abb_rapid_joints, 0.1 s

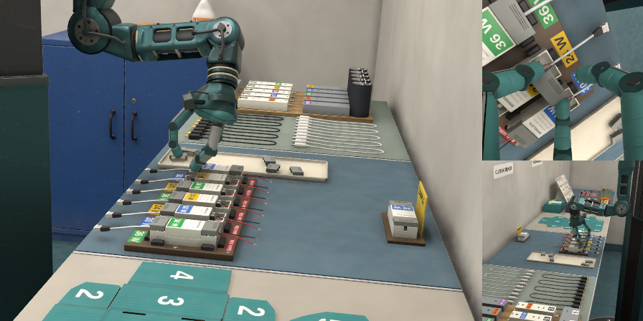R joints 39 -9 107 -33 -93 -135, 192 -173 74, -30 22 -93, 11 98 19, 41, tips 0 -31 152, 21 12 150, -26 15 152. Torso joints 828. Base. Camera -401 -1351 462, 49 82 -28, 86 -50 5
MoveAbsJ [39.2,-9.1,107.1,-33.1,-93.2,-134.7], vmax, fine, tool0;
g_MoveTo 40.6;
Set_thumb [0.0,-30.9,152.2];
Set_index [21.1,12.2,150.2];
Set_middle [-26.4,15.2,152.1];
Set_torso [828.3];
Set_base [0.0,0.0,0.0];

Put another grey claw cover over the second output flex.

MoveAbsJ [42.1,-10.0,106.0,-33.5,-91.5,-134.3], vmax, fine, tool0;
g_MoveTo 25.6;
Set_thumb [0.0,-25.7,150.8];
Set_index [21.6,12.4,150.1];
Set_middle [-19.6,10.9,150.0];
